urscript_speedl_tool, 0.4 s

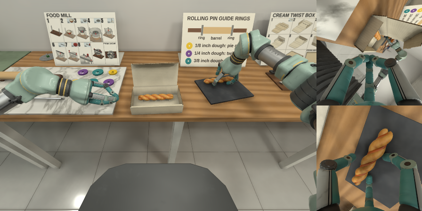R 336 432 594, -4 95 32, 13 32 -94, 72, tips 0 -44 147, 38 22 147, -38 22 146. L -173 367 384, 83 51 23, 2 -44 90, 0, tips 0 7 146, 5 -2 147, -5 -2 147. Base. Head 0 46. Camera 465, 0 73 68, 100 0 0

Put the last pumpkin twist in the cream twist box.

speedl(in_tool([0.000, 0.000, 0.000, 0.00, 0.00, 0.00]), a=5) # right
rq_move(179) # right
set_thumb([0.000, 0.044, 0.001]) # right
set_index([-0.036, -0.020, 0.000]) # right
set_middle([0.033, -0.019, 0.000]) # right
speedl(in_tool([0.000, 0.000, 0.000, 0.00, 0.00, 0.00]), a=5) # left
rq_move(189) # left
set_thumb([0.000, 0.000, 0.000]) # left
set_index([0.000, 0.000, 0.000]) # left
set_middle([0.000, 0.000, 0.000]) # left
set_base([0.000, 0.000, 0.000])
set_head([0.00, 0.00])
